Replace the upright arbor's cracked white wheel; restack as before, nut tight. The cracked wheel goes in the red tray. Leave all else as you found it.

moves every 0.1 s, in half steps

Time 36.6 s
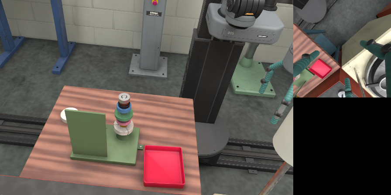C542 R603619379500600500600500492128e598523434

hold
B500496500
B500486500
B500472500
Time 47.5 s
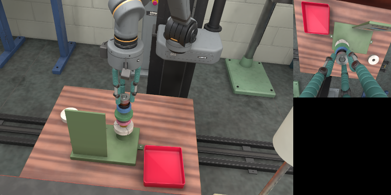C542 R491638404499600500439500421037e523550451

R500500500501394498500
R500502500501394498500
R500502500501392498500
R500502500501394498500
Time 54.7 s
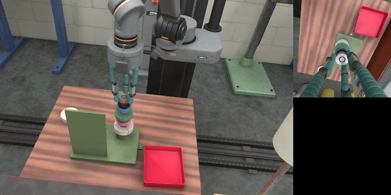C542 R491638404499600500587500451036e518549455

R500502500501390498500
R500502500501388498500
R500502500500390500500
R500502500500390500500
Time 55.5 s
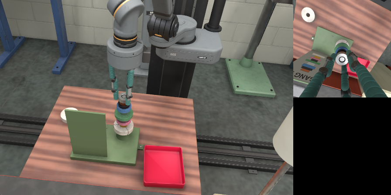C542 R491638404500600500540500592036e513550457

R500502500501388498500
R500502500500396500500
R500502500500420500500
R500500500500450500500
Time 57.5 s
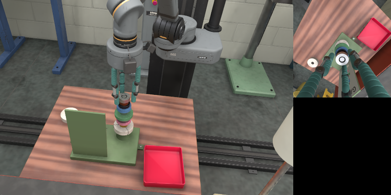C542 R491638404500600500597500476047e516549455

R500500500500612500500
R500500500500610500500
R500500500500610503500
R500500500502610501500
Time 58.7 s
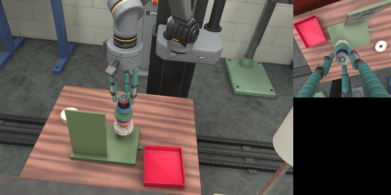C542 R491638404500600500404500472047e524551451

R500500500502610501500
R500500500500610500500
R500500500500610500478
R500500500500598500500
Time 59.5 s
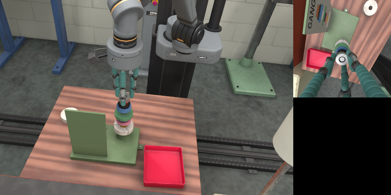C542 R490638404500600500416500555036e526552449

R501500498500394500500
R500500500500390500500
R500500500500390500500
R500500500500390500500
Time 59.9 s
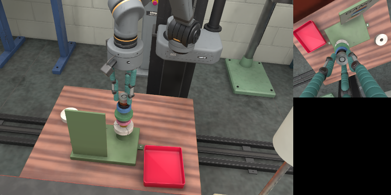C542 R491638404500600500405500467036e525551450

R500500500498390499500
R500500500498388499500
R500502500500388500500
R500502500500390500500
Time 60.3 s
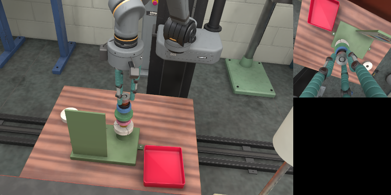C542 R491638404499600500461500408036e523550452

R500502500501390498500
R500502500501390498500
R500502500501388498500
R500502500501390498500
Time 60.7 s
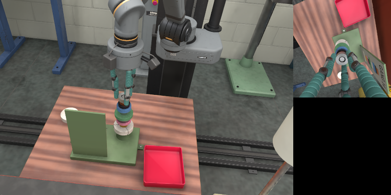C542 R491638404499600500542500409036e521550453

R500502500501390498500
R500502500501390498500
R500502500501388498500
R500502500501390498500
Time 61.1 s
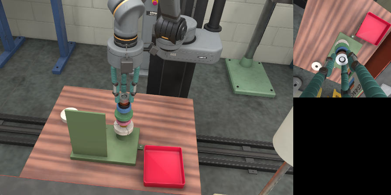C542 R491638404500600499592500461036e518549455

R500502500501390498500
R500502500501388498500
R500502500500390500500
R500502500500390500500
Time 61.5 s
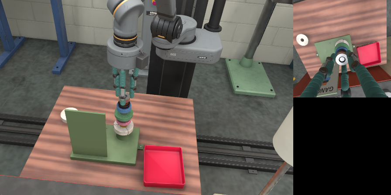C542 R491638404500600499586500551036e515549456

R500502500500390500500
R500502500500390500500
R500502500500390500500
R500502500500390500500
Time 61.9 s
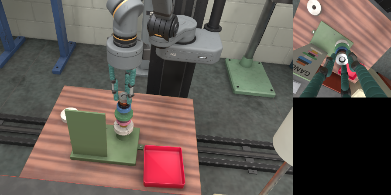C542 R491638404500600499530500595036e513550457

R500502500500394500500
R500498500500422500500
R500494500500450500500
R500494500500476500500
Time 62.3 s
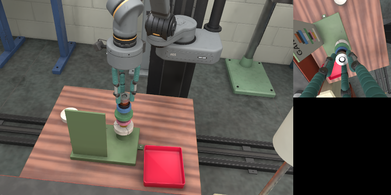C542 R491638404500600500469500595036e511550458

hold
hold
R500498500500516500512
R500500500500536500500
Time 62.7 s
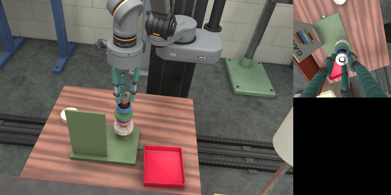C542 R491638404500600500472500596036e511550458

R500502500500568500500
R500502500502596501500
R502502501502608501500
R502500501500610500500
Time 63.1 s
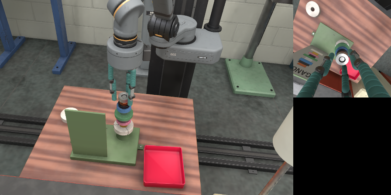C542 R491638404500600500535500594048e513550457

R500500500500610500500
R498500499500610500500
R500500500500610500500
R502500501500612500500
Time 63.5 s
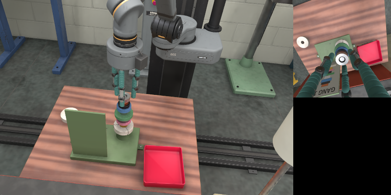C542 R491638404500600500596500527048e515549456

R500500500500610500500
R498500499500610500500
R500500500502610501500
R500500500502610501500
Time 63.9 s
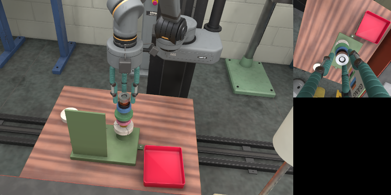C542 R491638404500600500585500447048e518549454

R501500498500610500500
R500500500500610500500
R500500500500610500500
R500500500502612501500
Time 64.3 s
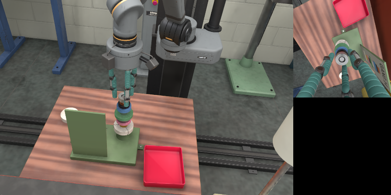C542 R491638404500600500517500402048e520550453

R500500500502610501500
R500500500500610503500
R500500500499610502500
R501500498500610500500
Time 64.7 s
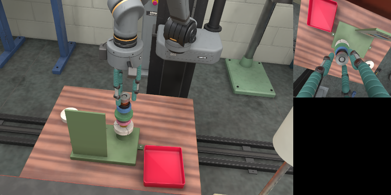C542 R490638404500600500439500421048e523550452

R501500498500610500500
R500500500502610501500
R502500501502612501500
R500500500500610500500
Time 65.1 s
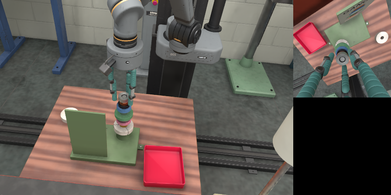C542 R491638404500600501402500482048e525551450

R498500499499610502500
R500500500502608501478
R500500500502598501500
R500500500500574500500
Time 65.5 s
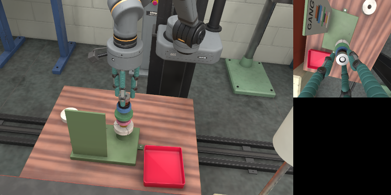C542 R490638404500600500423500563038e527553449

R500500500500514500500
R501500498500450500500
R501500498500412500500
R501500498500394500500
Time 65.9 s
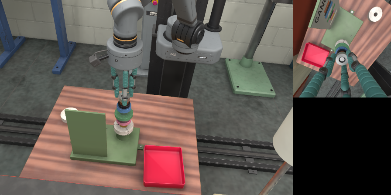C542 R490638404500600500404500529036e526552449

R501500498500388500500
R500500500500390500500e486492510
R500500500500390500500
R500500500500390500500
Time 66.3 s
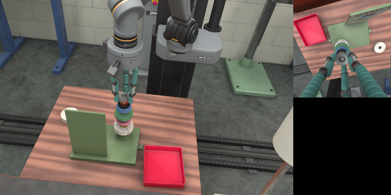C542 R491638404499600500414500449036e524551451

R500500500500388500500
R500500500500388500500
R500500500500388500500
R500500500501390498500
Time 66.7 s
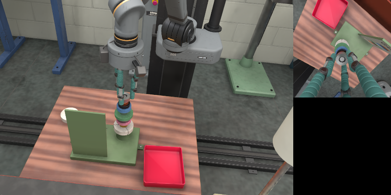C542 R491638404499600500481500402036e522550452

R500500500501390498500
R500500500501390498500
R500500500501390498500
R500502500501388498500
